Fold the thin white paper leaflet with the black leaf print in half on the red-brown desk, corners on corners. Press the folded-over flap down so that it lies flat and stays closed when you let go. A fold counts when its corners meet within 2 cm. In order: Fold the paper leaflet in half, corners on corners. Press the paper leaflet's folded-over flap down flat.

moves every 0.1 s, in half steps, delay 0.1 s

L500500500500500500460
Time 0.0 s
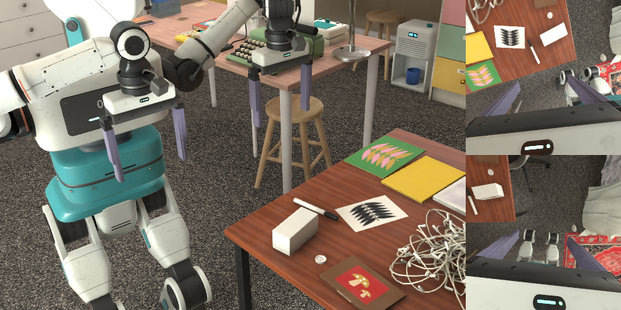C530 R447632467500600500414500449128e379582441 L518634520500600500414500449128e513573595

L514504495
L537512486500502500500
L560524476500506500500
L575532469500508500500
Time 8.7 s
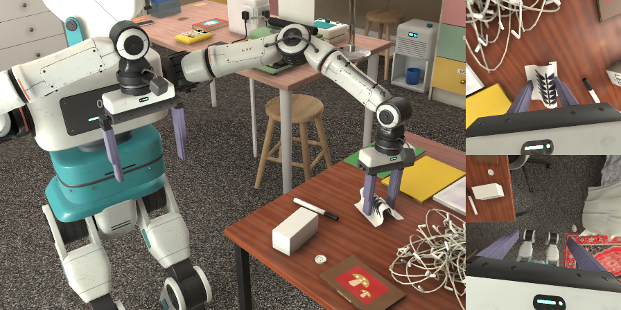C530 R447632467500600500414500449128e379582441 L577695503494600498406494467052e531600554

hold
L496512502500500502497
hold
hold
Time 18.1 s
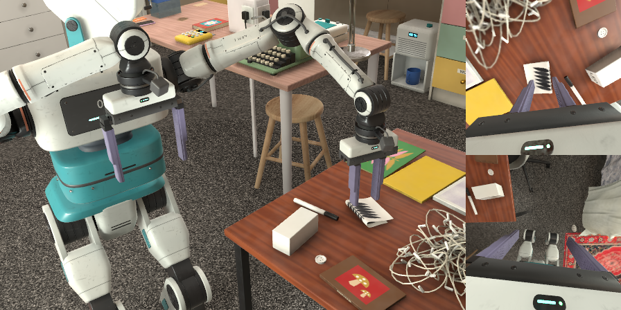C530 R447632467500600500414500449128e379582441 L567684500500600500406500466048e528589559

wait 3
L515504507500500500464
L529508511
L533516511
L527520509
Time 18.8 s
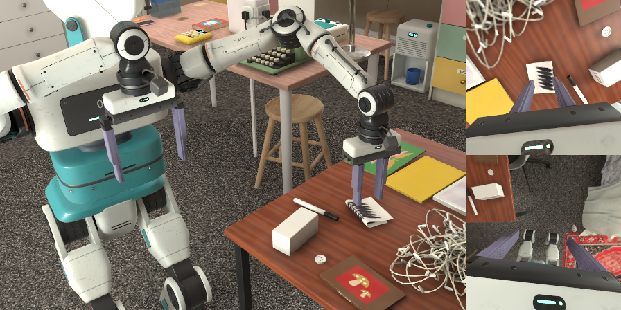C530 R447632467500600500414500449128e379582441 L570685501500600500406500467048e529591558

L517526506
L506530501
L500528500
L500524500
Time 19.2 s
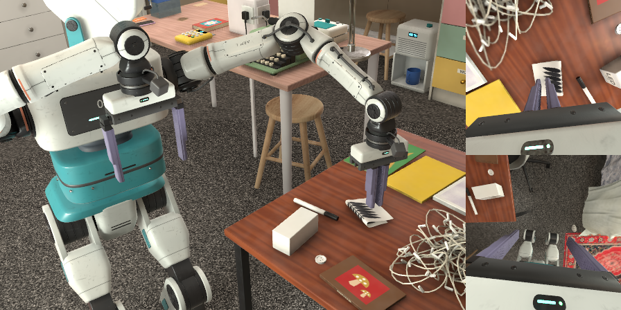C530 R447632467500600500414500449128e379582441 L574691502500600500406500467012e530595557

L500520500
L500514500
L500510498
L500508500
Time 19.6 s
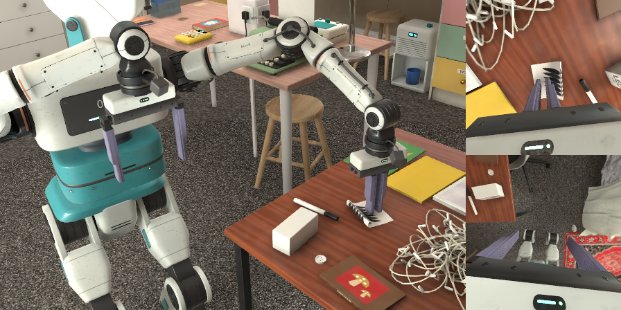C530 R447632467500600500414500449128e379582441 L574695502500600500406500467012e530597556

hold
hold
L500494500e497492494
L500480500500500500533
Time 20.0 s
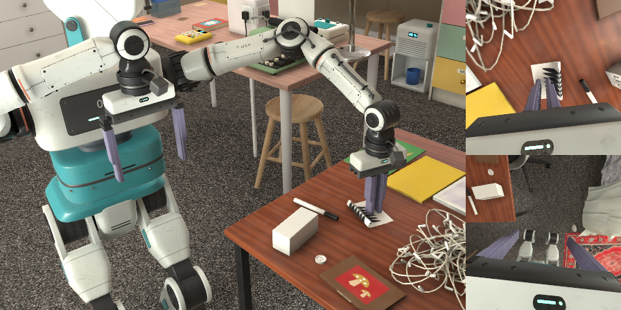C530 R447632467500600500414500449128e379582441 L574695502500600500406500467012e530597556

L500456500
L500436500500500500540
L500424500502500500540
L500422500502500500540
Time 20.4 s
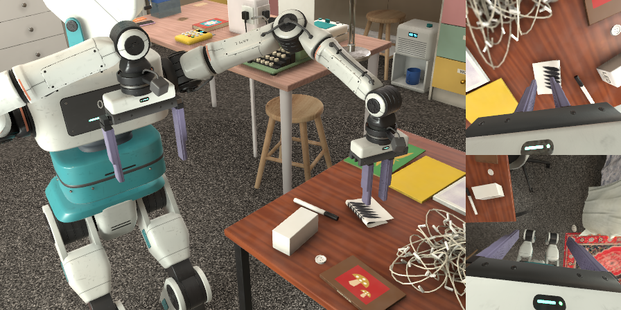C530 R447632467500600500414500449128e379582441 L574684502500600500406500467046e529592557

L500428500500500500540
L500442500500500500540
L500468500500500502534
hold
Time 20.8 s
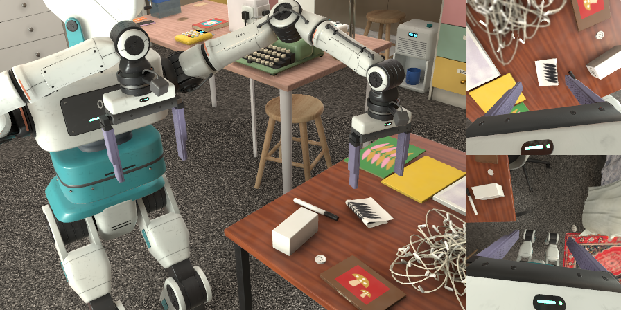C530 R447632467500600500414500449128e379582441 L574670502501600500406500467125e527587559

hold
hold
hold
hold
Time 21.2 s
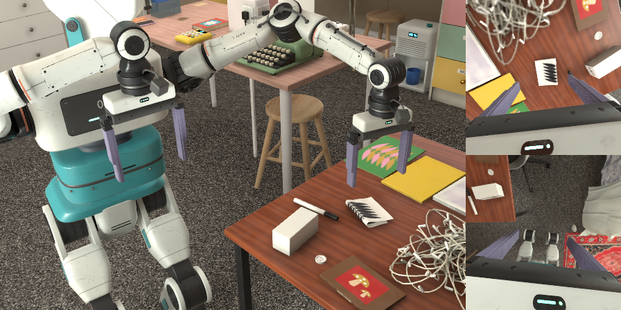C530 R447632467500600500414500449128e379582441 L573670502500600500406500467128e527587559

hold
hold
hold
hold
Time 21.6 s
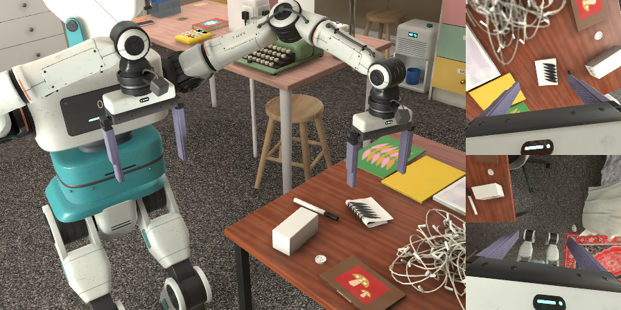C530 R447632467500600500414500449128e379582441 L574670502500600500406500467128e527587559

hold
hold
hold
hold
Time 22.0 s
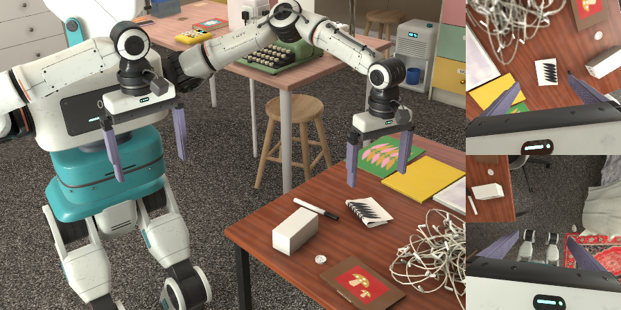C530 R447632467500600500414500449128e379582441 L574670502500600500406500467128e527587559

done
